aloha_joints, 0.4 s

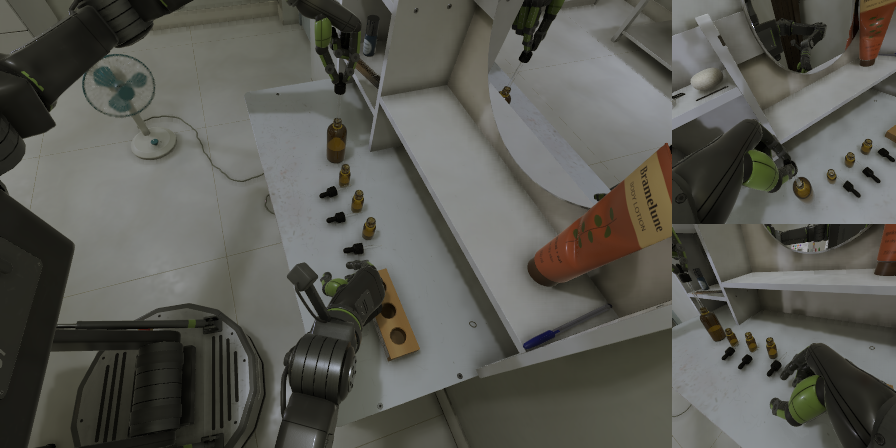R joints 70 32 -82 100 -118 37 -110, 499 55 55, -19 64 -74, 96 29 0, 17, tips 15 24 124, 15 69 125, 6 43 74, -10 40 66, -22 39 60. L joints 81 68 -57 85 92 -70 18, 552 369 215, 3 -34 -94, -100 6 -5, 0, tips 15 -38 124, 17 -55 125, 7 -44 65, -10 -42 58, -22 -41 52. Torso joints 279. Base. Camera 428 -161 594, 13 50 -86, 98 -19 4
[1.406, 1.179, -1.002, 1.482, 1.609, -1.223, 0.313, 0.00, 0.015, -0.038, 0.124, 0.017, -0.055, 0.125, 0.007, -0.044, 0.065, -0.010, -0.042, 0.058, -0.022, -0.041, 0.052, 1.228, 0.565, -1.433, 1.745, -2.057, 0.649, -1.923, 0.18, 0.015, 0.024, 0.124, 0.015, 0.069, 0.125, 0.006, 0.043, 0.074, -0.010, 0.040, 0.066, -0.022, 0.039, 0.060, 0.279, 0.000, 0.000, 0.000]

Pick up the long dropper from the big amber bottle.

[1.269, 1.214, -1.018, 1.525, 1.603, -1.078, 0.293, 0.00, 0.016, -0.043, 0.123, 0.018, -0.050, 0.123, 0.006, -0.044, 0.065, -0.011, -0.042, 0.058, -0.021, -0.041, 0.052, 1.228, 0.565, -1.433, 1.745, -2.057, 0.649, -1.923, 0.18, 0.015, 0.024, 0.124, 0.015, 0.069, 0.125, 0.006, 0.043, 0.074, -0.010, 0.040, 0.066, -0.021, 0.039, 0.060, 0.279, 0.000, 0.000, 0.000]
